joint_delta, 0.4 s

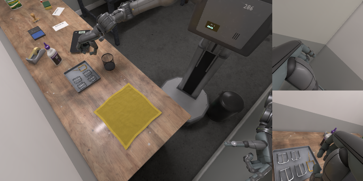R joints 13 56 116 19 -94 73, 599 -591 173, 26 -4 -96, 56 -80 19, 10, tips 21 34 128, 21 73 130, 7 51 88, -12 48 79, -25 46 71. L joints 4 28 129 6 -51 100, 638 334 220, 77 -58 -27, -62 -78 -8, 83, tips 18 13 147, 18 -124 148, 7 -52 88, -12 -48 79, -26 -46 71. Torso joints 846. Camera 896 51 846, -37 -31 -88, -62 78 -2

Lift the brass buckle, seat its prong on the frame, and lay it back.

R508427430383468585497t500503500i499500500m500501500r500500499l500500501 L500500500500501500501t500500500i501500500m500500501r501500500l500500500
